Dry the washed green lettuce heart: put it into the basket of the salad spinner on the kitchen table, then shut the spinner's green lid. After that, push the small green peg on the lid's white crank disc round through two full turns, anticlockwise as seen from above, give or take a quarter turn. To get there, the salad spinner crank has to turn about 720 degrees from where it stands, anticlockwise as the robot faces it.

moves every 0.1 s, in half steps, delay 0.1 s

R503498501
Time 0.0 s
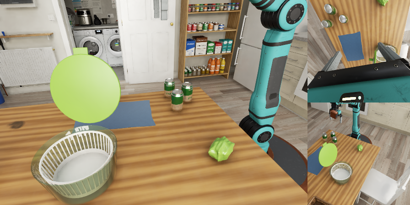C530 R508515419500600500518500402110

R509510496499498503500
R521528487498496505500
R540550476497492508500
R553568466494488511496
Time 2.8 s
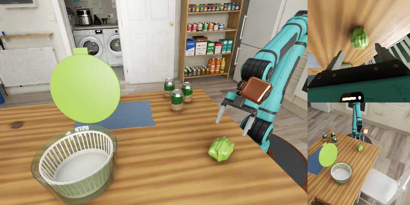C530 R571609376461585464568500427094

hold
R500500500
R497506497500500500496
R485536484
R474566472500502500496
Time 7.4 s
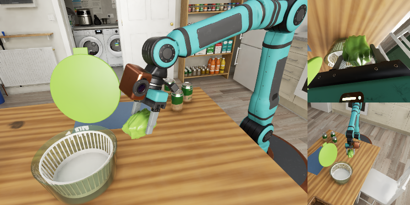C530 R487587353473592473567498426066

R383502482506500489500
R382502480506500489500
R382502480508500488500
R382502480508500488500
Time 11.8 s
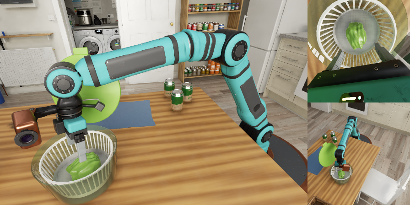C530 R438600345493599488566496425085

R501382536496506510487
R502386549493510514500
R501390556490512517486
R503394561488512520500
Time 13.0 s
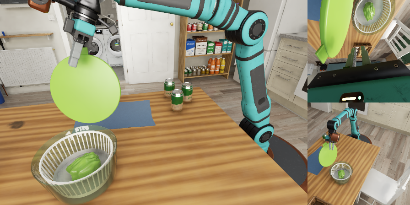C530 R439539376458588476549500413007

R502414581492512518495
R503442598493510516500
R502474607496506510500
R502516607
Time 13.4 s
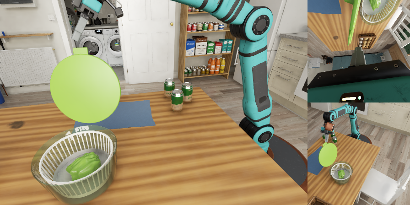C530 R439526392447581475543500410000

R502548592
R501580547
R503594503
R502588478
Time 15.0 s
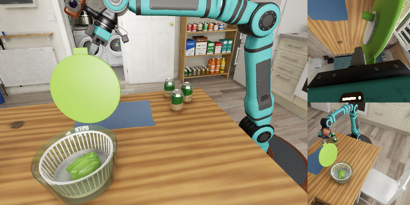C530 R439547402446581475542500409000

R501484448
R501478422
R502476409
R503480393
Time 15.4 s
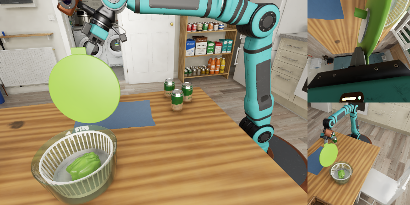C530 R439545393447581475542500409000

R503486383
R503498378
R503510378
R502524381
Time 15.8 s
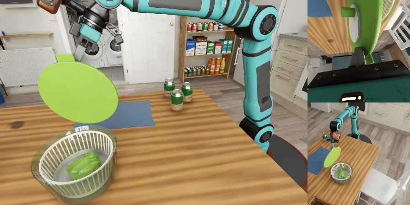C530 R439543371446581475542500409000

R501534383
R502548387
R503560393
R504570402
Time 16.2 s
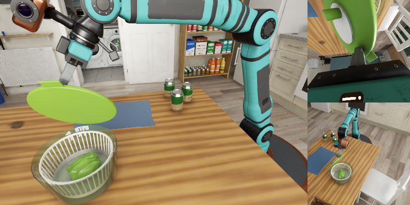C530 R439551348446581475542500409000

R503578410
R500586420
R502594428
R502604441
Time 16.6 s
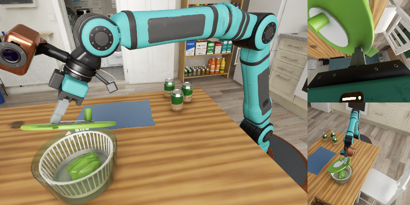C530 R439567331446581475542500409000

R502606452
R504598466
R502588478
R502570488
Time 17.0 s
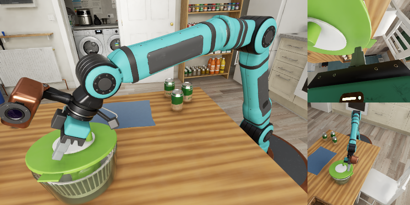C530 R439587322446581475542500409000

R502550495
R502526499
R503508501
hold
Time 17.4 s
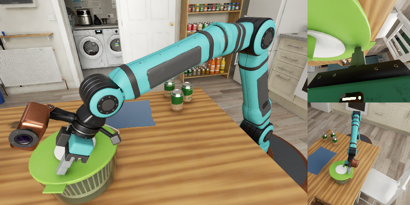C530 R439596321446581475542500409000

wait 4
R500496504
hold
hold
R501496504
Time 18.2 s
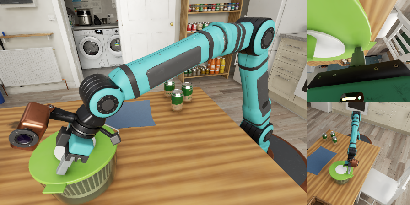C530 R439596321446581475542500409000

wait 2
R509490512
R515482522
R524474538
R528472549
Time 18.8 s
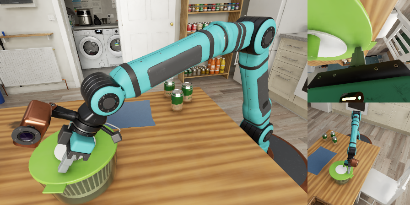C530 R440595323446581475542500409000

R529480557
R530484559
R538494558
R543496560
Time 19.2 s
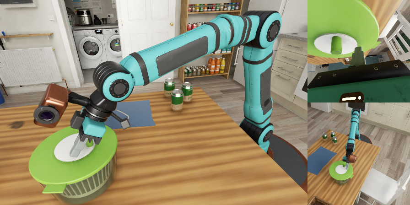C530 R445591332446580475543500409000

R540496572
R525496585
R494496588
R462498584
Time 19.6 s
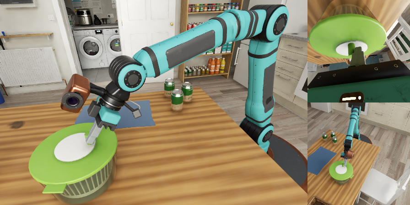C530 R452591345446580475543500410000

R434498567
R420498547
R414496517
R416498488
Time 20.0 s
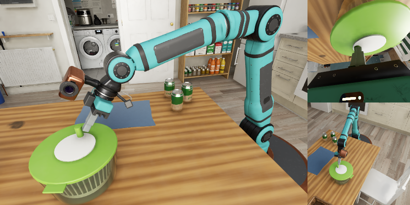C530 R442591358447581474543500410000

R422498462
R433498445
R448496428
R467496416
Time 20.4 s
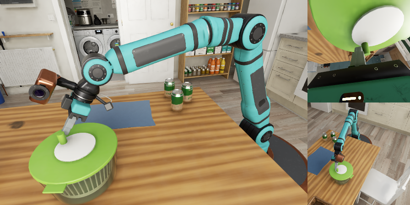C530 R426591353447581475542500409000

R499496412
R533496416
R561496431
R579498449
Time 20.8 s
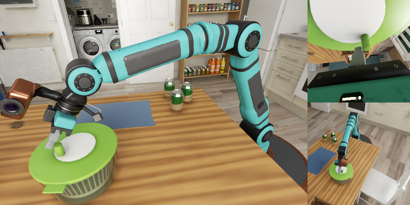C530 R424591337447581475542500409000

R589498480
R589498507
R583498536
R573498553
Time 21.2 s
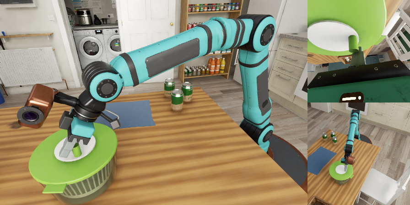C530 R440591331446580475542500409000

R560498571
R546498583
R514498589
R481496592
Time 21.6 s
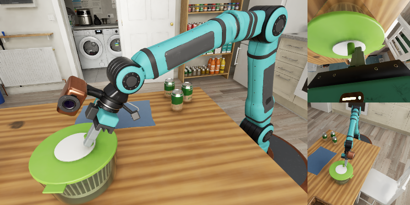C530 R451591343446580475543500410000

R448498579
R428498561
R416496532
R413496504
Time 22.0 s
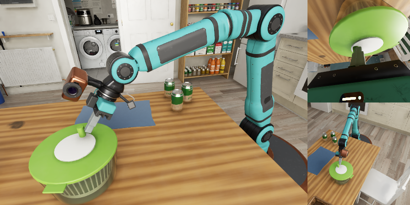C530 R444591357447581474543500410000

R419496476
R428498455
R440496436
R453496424
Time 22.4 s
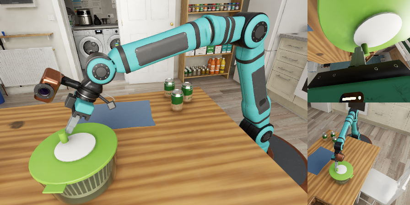C530 R428591355447581475543500409000

R481496415
R512498411
R548496421
R569498436
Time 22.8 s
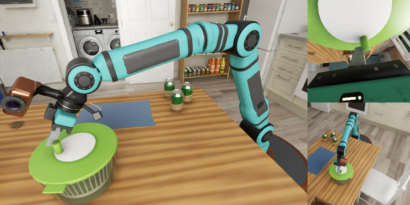C530 R423591339447581475542500409000

R585498464
R591498490
R586498522
R576498541
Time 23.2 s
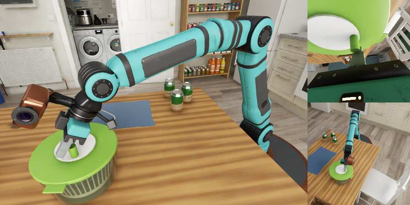C530 R437591331446580475542500409000

R561498549
R546498546
R527498530
hold
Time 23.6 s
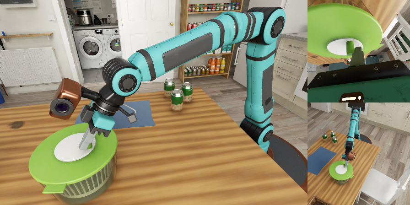C530 R449591338446580475543500410000

R503496503
hold
hold
hold
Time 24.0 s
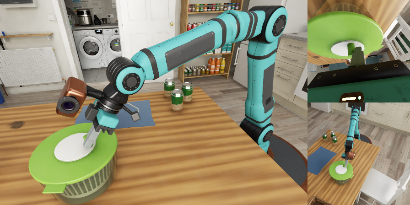C530 R451591339446581475542500409000

hold
R500456494
R497418488
R508390493
